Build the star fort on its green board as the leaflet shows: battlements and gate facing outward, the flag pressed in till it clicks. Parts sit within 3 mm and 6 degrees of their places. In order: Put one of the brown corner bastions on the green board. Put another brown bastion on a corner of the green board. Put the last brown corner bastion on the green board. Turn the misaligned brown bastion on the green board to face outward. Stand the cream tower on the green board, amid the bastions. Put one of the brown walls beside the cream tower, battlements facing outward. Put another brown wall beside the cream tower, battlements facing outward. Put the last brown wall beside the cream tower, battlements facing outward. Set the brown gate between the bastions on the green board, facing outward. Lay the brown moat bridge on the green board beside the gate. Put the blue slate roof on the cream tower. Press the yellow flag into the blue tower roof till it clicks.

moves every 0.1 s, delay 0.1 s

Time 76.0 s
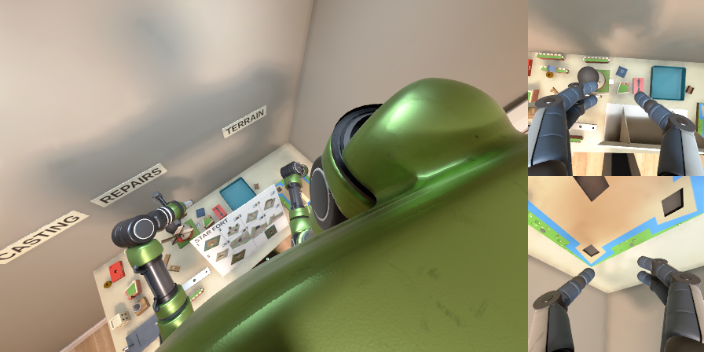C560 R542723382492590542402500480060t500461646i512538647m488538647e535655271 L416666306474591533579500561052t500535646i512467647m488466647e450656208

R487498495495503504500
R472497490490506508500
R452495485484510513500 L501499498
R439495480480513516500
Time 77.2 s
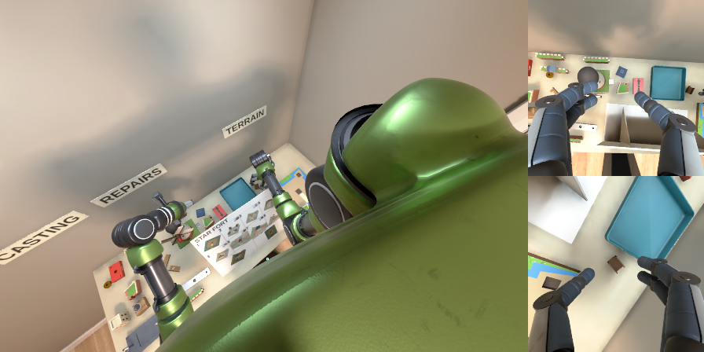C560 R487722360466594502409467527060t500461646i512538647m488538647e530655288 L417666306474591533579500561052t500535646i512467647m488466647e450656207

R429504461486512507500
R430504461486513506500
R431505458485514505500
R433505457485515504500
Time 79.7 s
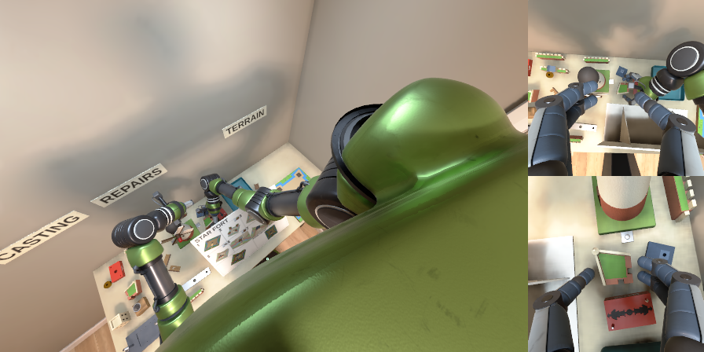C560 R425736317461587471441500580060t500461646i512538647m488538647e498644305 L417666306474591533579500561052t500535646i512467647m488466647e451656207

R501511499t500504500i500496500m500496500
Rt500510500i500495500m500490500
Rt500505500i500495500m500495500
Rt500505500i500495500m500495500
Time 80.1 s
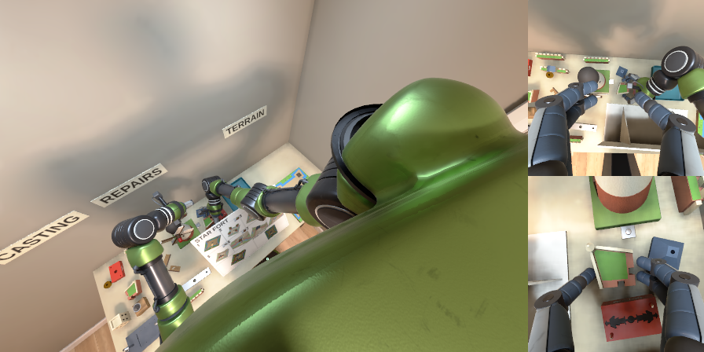C560 R425740317461587471441500580054t500464646i512536647m488535647e496643307 L417666306474591533579500561052t500535646i512467647m488466647e451656207

Rt500504500i500494500m500496500
Rt500502500i500499500m500499500
Rt500507498i500496499m500495499
Rt500512497i500492498m500491498
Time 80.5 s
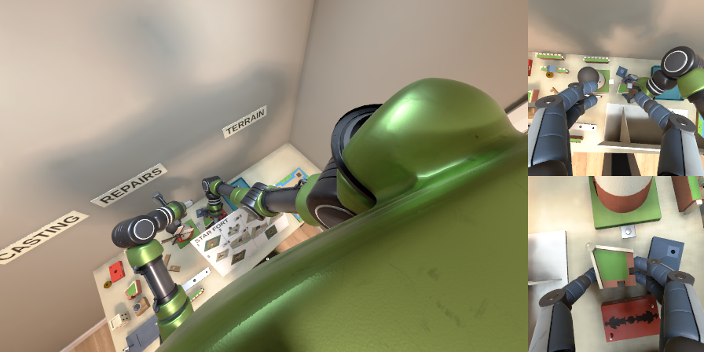C560 R425740317461587471441500580046t500468646i512531647m488531647e496642307 L417666306474591533579500561052t500535646i512467647m488466647e451656207

Rt500515496i500489497m500488497
Rt500513496
Rt500514496i500489497m500487497
Rt500513497i500489498m500488498
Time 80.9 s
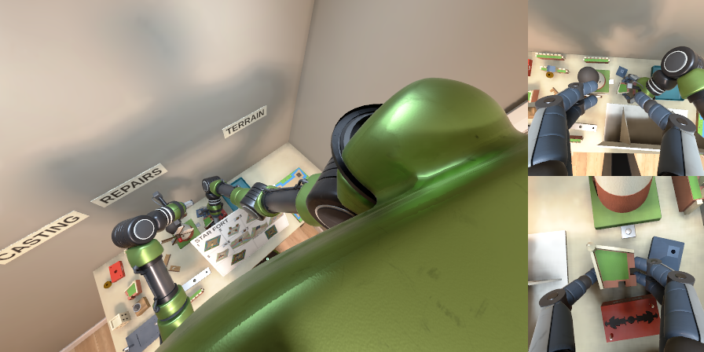C560 R425740317461587471441500580043t500470645i512530646m488530646e496642307 L417666306474591533579500561052t500535646i512467647m488466647e451656207

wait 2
R501493500
R503485501500501500500
R511476509499506498500i500490498
R522469519499512495500t500512497
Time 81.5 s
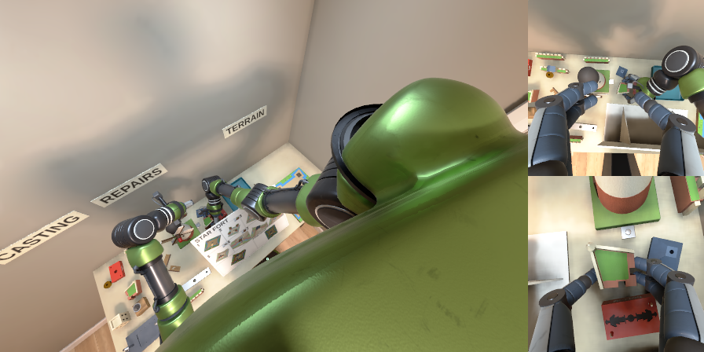C560 R426738318461588471441500581043t500470645i512530646m488530647e497644306 L417666306474591533579500561052t500535646i512467647m488466647e451656207

R535468530500518492500
R545469537501523491500m500489497
R553475541503527490500
R557480543504529490500
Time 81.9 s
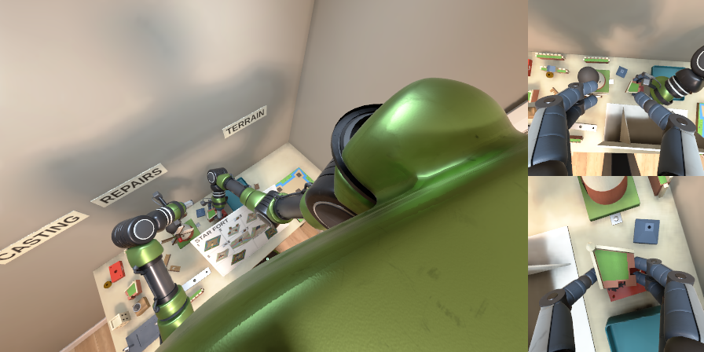C560 R437727328463591479459504591043t500470645i512530646m488530647e513651300 L417666306474591534579500561052t500535646i512467647m488466647e451656207

R559484542505530489500
R560487541506530489500
R562489540505530490500
R564491538505529492500
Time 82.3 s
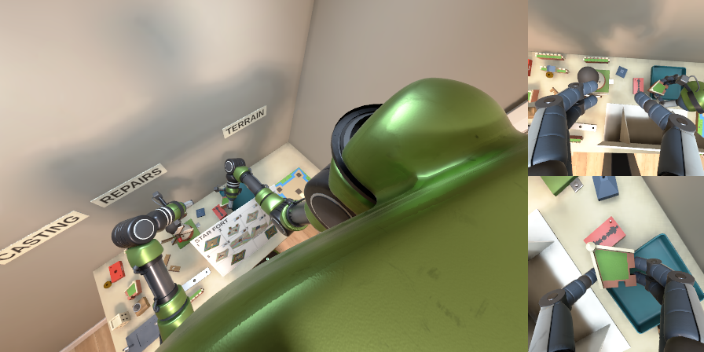C560 R456722343471595496493502600043t500470645i512530646m488530646e524654294 L417666306474591534579500561052t500535646i512467647m488466647e450656207

R566493535503528495500
R567496532501527497500
R569501528500526499500
R571505525499525502500
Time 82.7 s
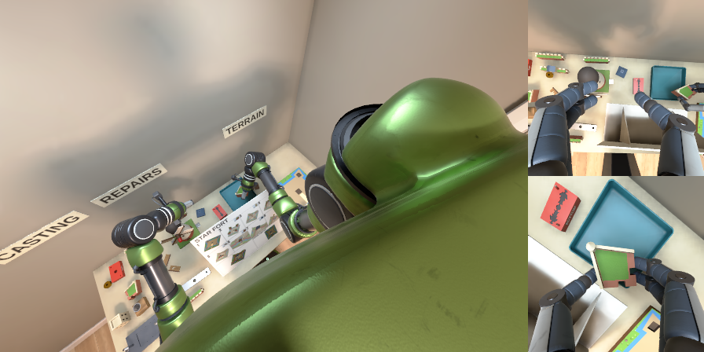C560 R478720355477597507525499597043t500470645i512530646m488530646e531655289 L417666306474591534579500561052t500535646i512467647m488466647e450656207

R572510520501525505500
R573514515503525508500
R573518509506527509500
R571520505509527509500
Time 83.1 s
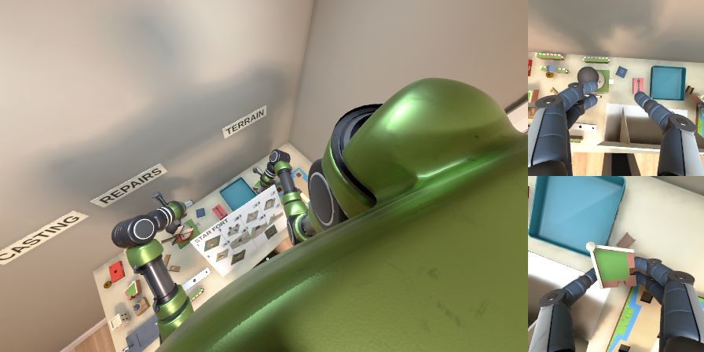C560 R499723361474596513548501588043t500470645i512530646m488530646e534656285 L417666306474591533579500561052t500535646i512467647m488466647e450656207

R562519502511526509500
R550518500512522507500
R532517498509515505500
R518517498506509503500
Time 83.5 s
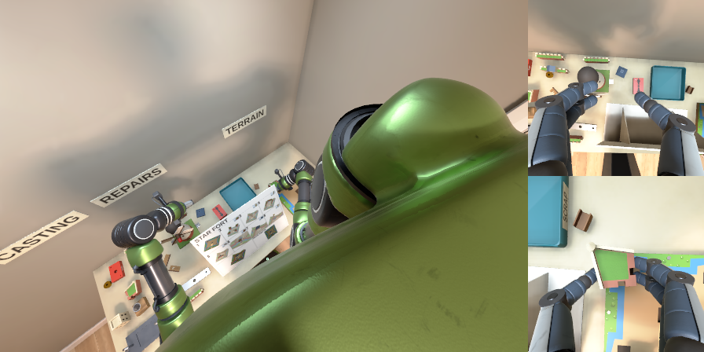C560 R521730364470590533573499568043t500470645i512530646m488530646e534656276 L417666306474591534579500561052t500535646i512467647m488466647e450656208

R508514499
R503510499502502500500
R501505500
hold
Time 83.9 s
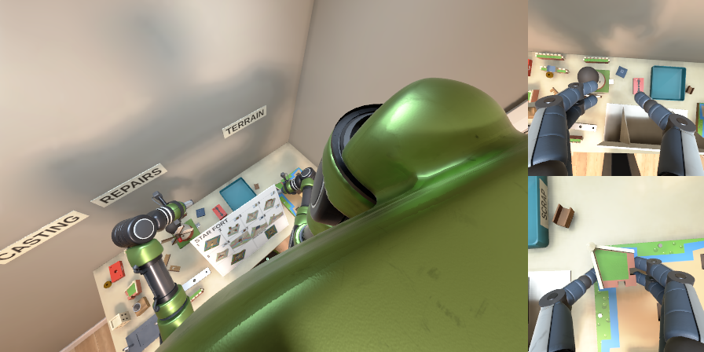C560 R524734364471588538577498564043t500470645i512530646m488530646e534656275 L417666306474591533579500561052t500535646i512467647m488466647e450656207

hold
hold
R500501499
R500502499
R500504499
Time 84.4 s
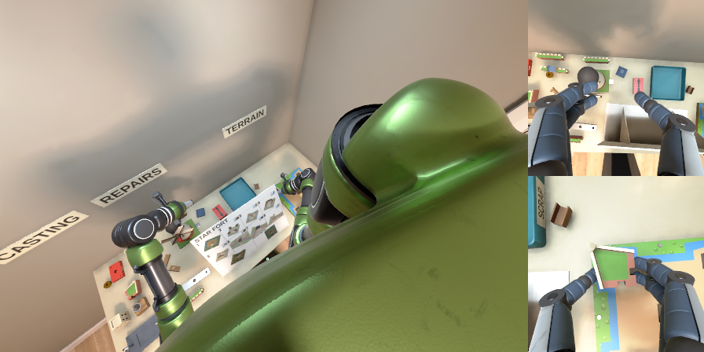C560 R524735364471588538577498563043t500470645i512530646m488530646e534656275 L417666306474591533579500561052t500535646i512467647m488466647e450656208

R500505498500500501500
R501506498
R501507499
R501507499
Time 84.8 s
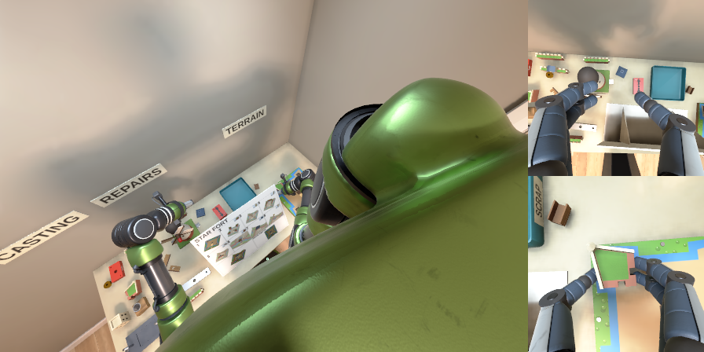C560 R524737364470587538577498564043t500470645i512530646m488530646e534656276 L417666306474591533579500561052t500535646i512467647m488466647e450656207

R500506499
hold
hold
hold
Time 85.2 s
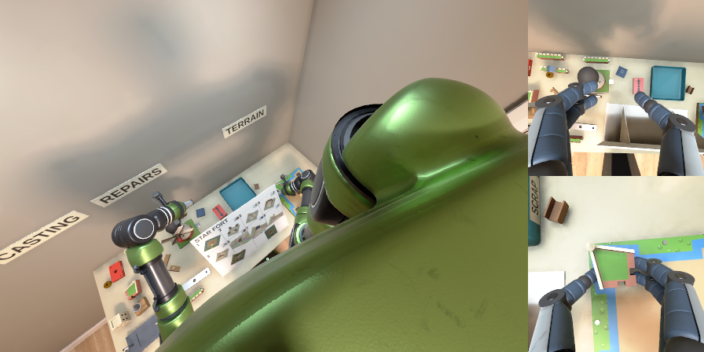C560 R524738364470587538577499563043t500470645i512530646m488530646e534656277 L417666306474591534579500561052t500535646i512467647m488466647e450656208

R500501499
R500500499t500510498i500492498m500491498
Rt500503500i500497500m500497500
Rt500499500i500501500m500501500
Rt500498500i500502500m500502500
Rt500497500i500503500m500503500
Rt500496500i500504500m500504500
Rt500495500i500504500m500504500
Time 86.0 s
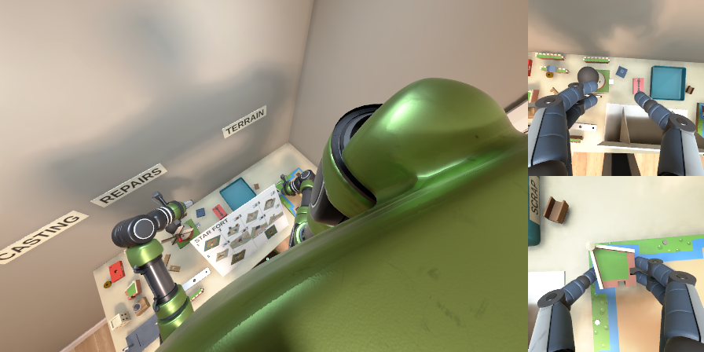C560 R524738364470587538577499563048t500468645i512533647m488532646e534656277 L417666306474591533579500561052t500535646i512467647m488466647e450656208

Rm500505500
Rm500503500
Rm500501500
R501497499
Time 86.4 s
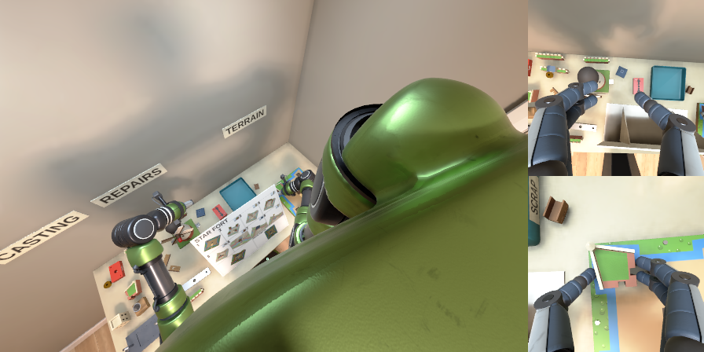C560 R524738364470587538577498563056t500463645i512536647m488537646e534656277 L417666306474591533579500561052t500535646i512467647m488466647e450656208

R500486499
R500471499
R500452499500502500500
R500438499500505500500t500497500i500503500m500502500
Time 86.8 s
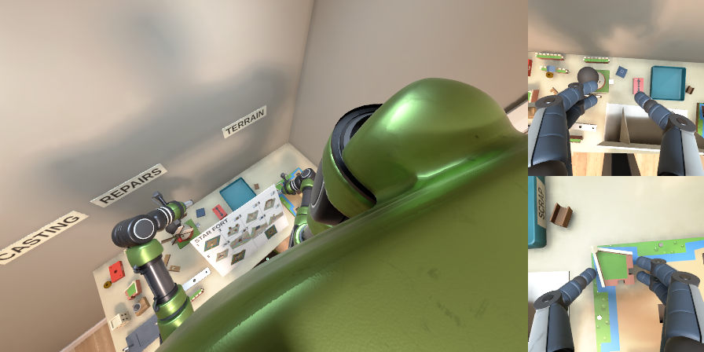C560 R524731364471588538578498563057t500463645i512536647m488537646e533656274 L417666306474591533579500561052t500535646i512467647m488466647e450656207

R500429498500508500500
R498426498500511500500i500502500
R491427498500513501500
R481429498500514501500
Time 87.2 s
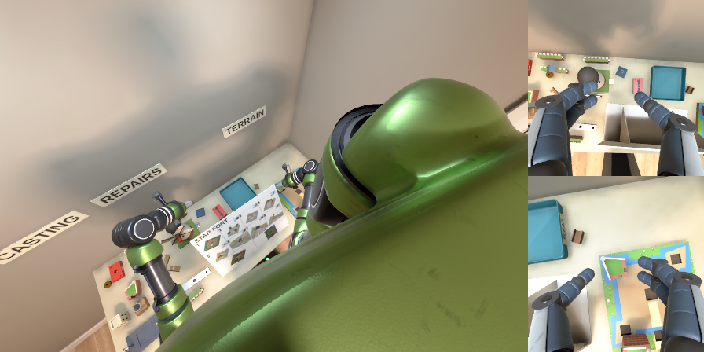C560 R524707364475588541584498554061t500460645i512538647m488538646e532655267 L417666306474591533579500561052t500535646i512467647m488466647e450656208

R468435498500515501500
R455443498500515501500
R446452497500515501500
R441460497500514502500
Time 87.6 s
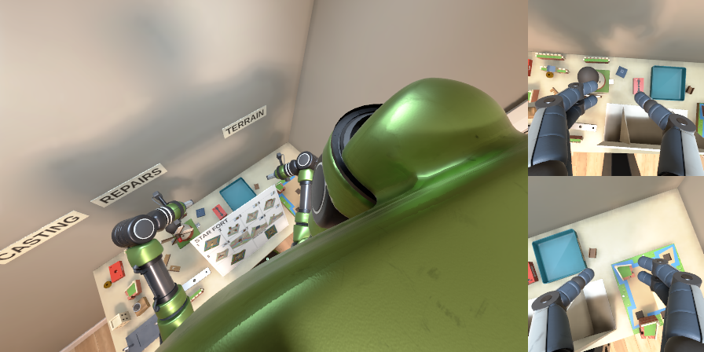C560 R511688364483588544592498539061t500460645i512538647m488538646e534654261 L417666306474591533579500561052t500535646i512467647m488466647e450656208

R439466497500513502500
R438470497501512502500
R436473497501509501500
R434474497501507501500
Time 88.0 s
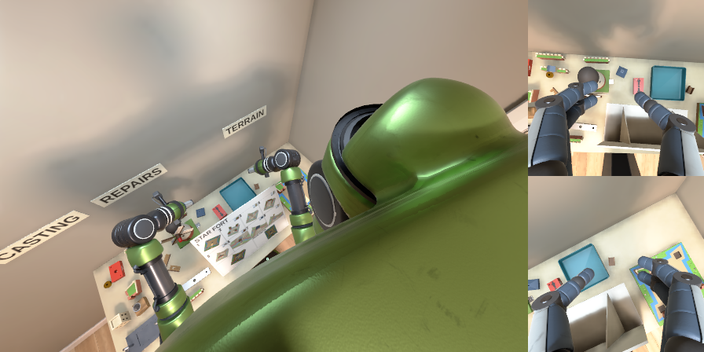C560 R494678363488588546596499526061t500460645i512538647m488538646e539654262 L417666306474591533579500561052t500535646i512467647m488466647e450656208

R432474497
R432474498
R439476498
R450480497
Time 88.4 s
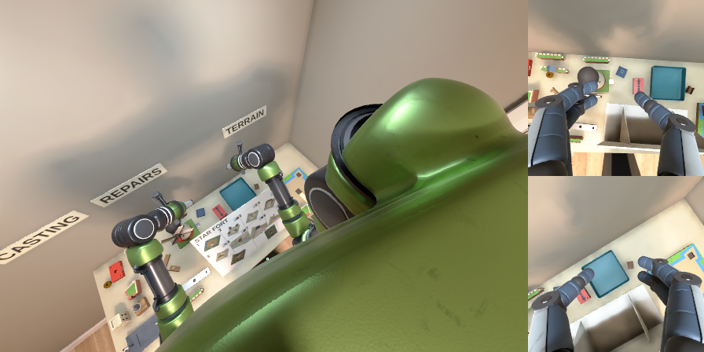C560 R471670363491588547598499522061t500460645i512538647m488538646e539655273 L417666306474591533579500561052t500535646i512467647m488466647e450656208

R468487497
hold
hold
hold
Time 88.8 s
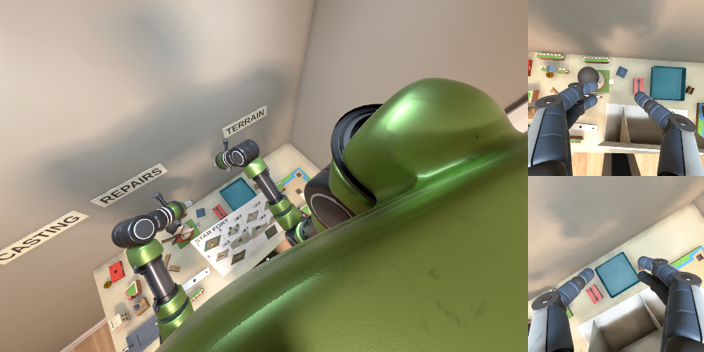C560 R461666362490588547598499522061t500460645i512538647m488538646e534656281 L417666306474591533579500561052t500535646i512467647m488466647e451656207

hold
hold
B499502500
B497506500
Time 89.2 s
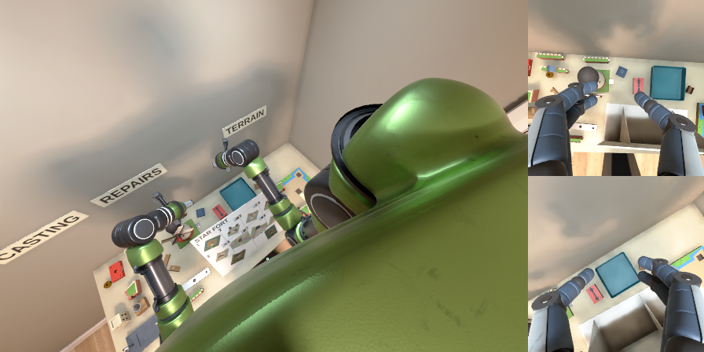C560 R461666362490587547598499522061t500460645i512538647m488538646e534656281 L417666306474591533579500561052t500535646i512467647m488466647e450656207

B493513500
B489521500
B486529500
B482536500
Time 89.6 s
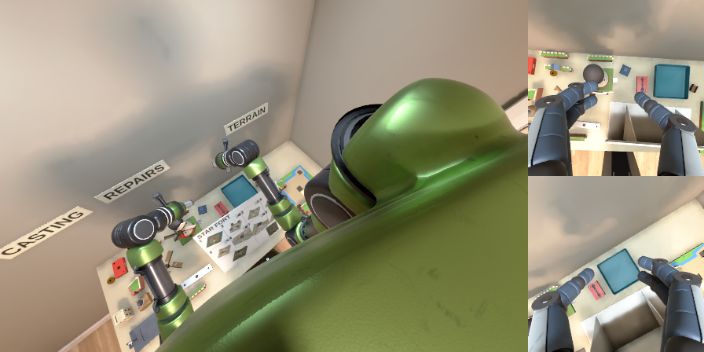C561 R460666361490588547598500522061t500460645i512538647m488538646e533656279 L416666305474591533579501561052t500535646i512467647m488466647e449656205

R498498496500500500500 B479541500
R499499498 B476546500
B475551500
B472556500
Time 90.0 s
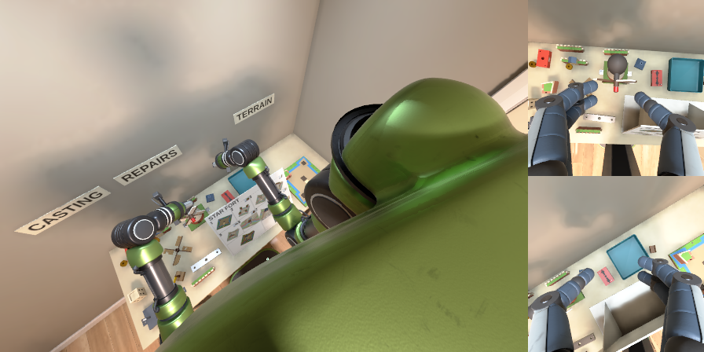C560 R461666362490588547598500522061t500460645i512538647m488538646e535656283 L417666305474591533579500561052t500535646i512467647m488466647e452656210

B470559500
B469561500
B468563501
B468565501
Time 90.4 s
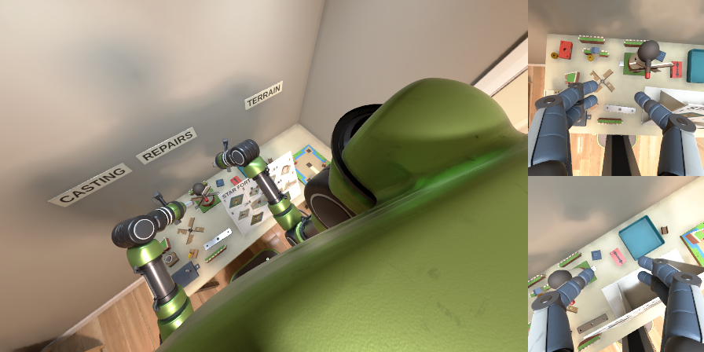C560 R461666362490588547598500522061t500460645i512538647m488538646e534656281 L417666306474591533579500561052t500535646i512467647m488466647e450656207

B468565500
B468564500
B468562500
B470559500
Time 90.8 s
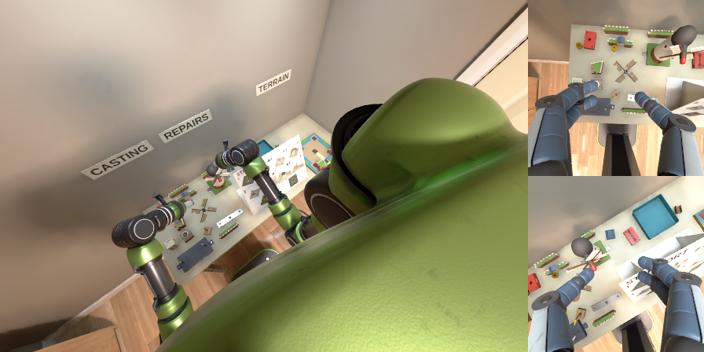C560 R461666362490588547598499522061t500460645i512538647m488538646e536656285 L417666306474591534579500561052t500535646i512467647m488466647e452656211

B472556500
B474552500
B476548500
B479542500
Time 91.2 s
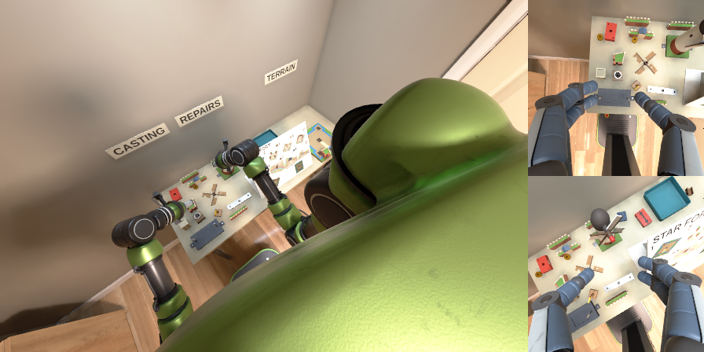C560 R461666363490588547598499522061t500460645i512538647m488538646e535656285 L417666306474591534579500561052t500535646i512467647m488466647e452656211

B482536500
B485529500
B488523500
B492516500
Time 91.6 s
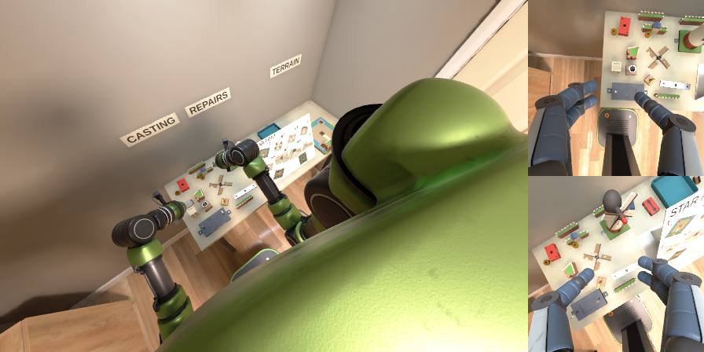C560 R461666363490588547598499522061t500460645i512538647m488538646e534656282 L417666306474591534579500561052t500535646i512467647m488466647e451656209

B496508500
hold
hold
R493510501500499500500
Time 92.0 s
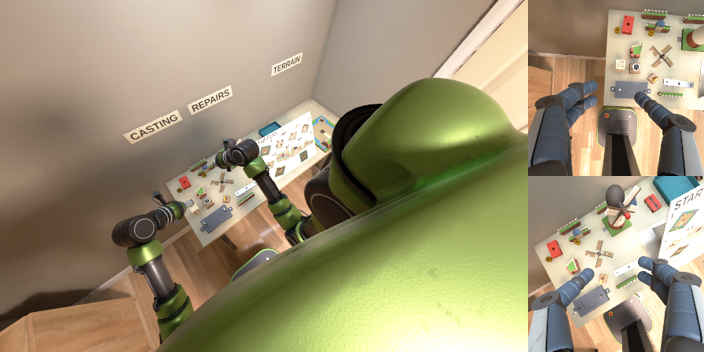C560 R461666363490588547598499522061t500460645i512538647m488538646e534656282 L417666306474591534579500561052t500535646i512467647m488466647e451656208

R482519498500497500500
R469532495500494500500
R460541494500492500500
R454548494500490501500
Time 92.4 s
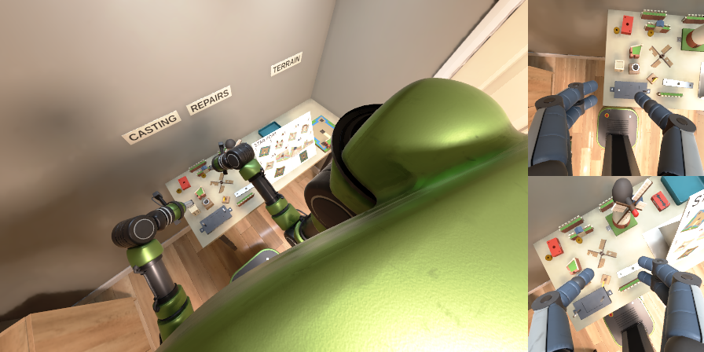C560 R452675362488588546596499527061t500460645i512538647m488538646e532656282 L417666306474591533579500561052t500535646i512467647m488466647e450656207

R452552495500489501500
R452552496500488501500
R453552496500488501500
R453552496500489501500
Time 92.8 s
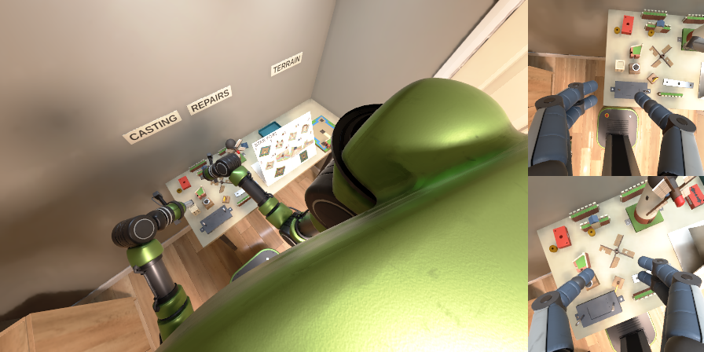C560 R438690360482588545593500538061t500460645i512538647m488538646e529655285 L417666306474591533579500561052t500535646i512467647m488466647e450656207

R452552495500489501500
R452551495500491501500
R452550495500493501500
R455549496
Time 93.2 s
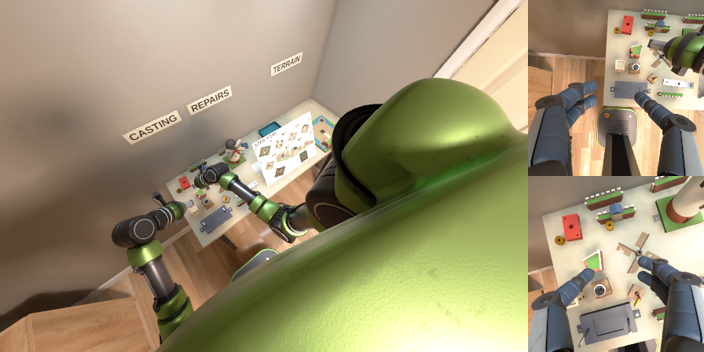C560 R422708359477588542588500548061t500460645i512538647m488538646e520654291 L417666306474591533579500561052t500535646i512467647m488466647e450656207

R459546496
R467539497
R476531497
R486522498
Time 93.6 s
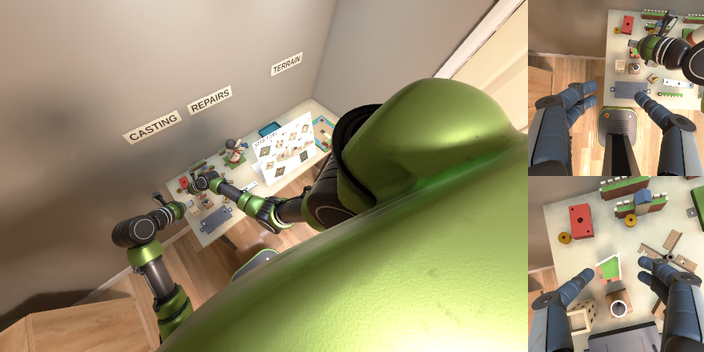C560 R408724358476588542587500550061t500460645i512538647m488538646e506649298 L417666306474591533579500561052t500535646i512467647m488466647e451656207

R493516498
R498510499
R500506499
hold
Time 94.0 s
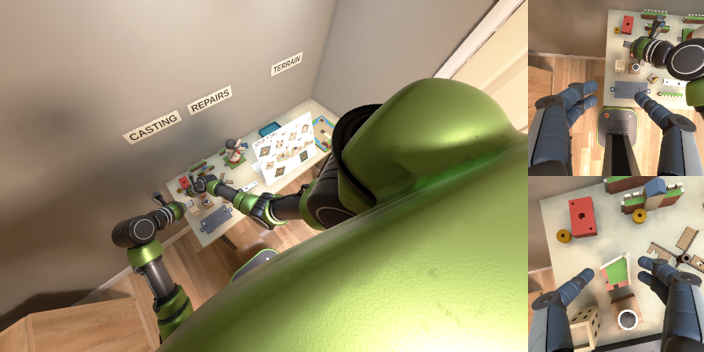C560 R406729358476588542587500550061t500460645i512538647m488538646e503647300 L417666306474591534579500561052t500535646i512467647m488466647e451656207

R500500500
hold
hold
hold
R501504499
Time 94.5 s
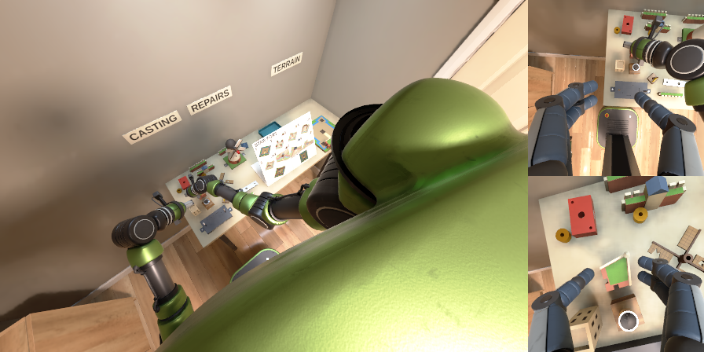C560 R406729358476588542587500550061t500460645i512538647m488538646e502647300 L417666306474591533579500561052t500535646i512467647m488466647e451656207

R501510498
R501516497501500500500
R500518497
R501519497
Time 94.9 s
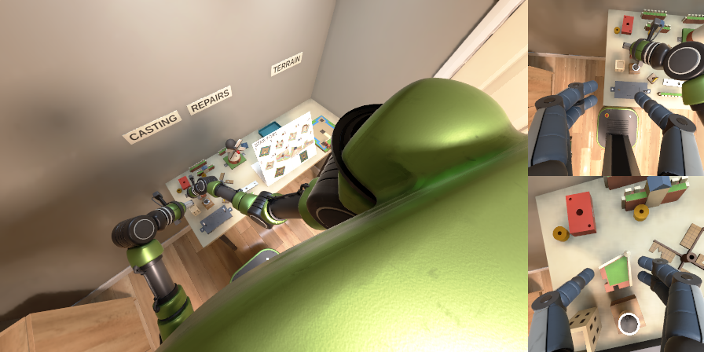C560 R406731358476588542587500550061t500460645i512538647m488538646e501647301 L417666306474591534579500561052t500535646i512467647m488466647e451656207

R501518498
R501515499
R501511499t500504500i500496500m500496500
Rt500505500i500495500m500495500
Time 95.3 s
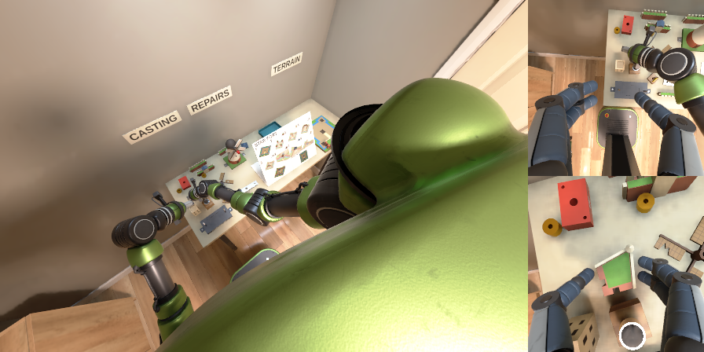C560 R406738357476587542587500550061t500460645i512538647m488538646e497644303 L417666306474591534579500561052t500535646i512467647m488466647e451656207

Ri500495500
Rt500505500i500495500m500495500
Rt500505500i500495500m500495500
Ri500495500m500495500
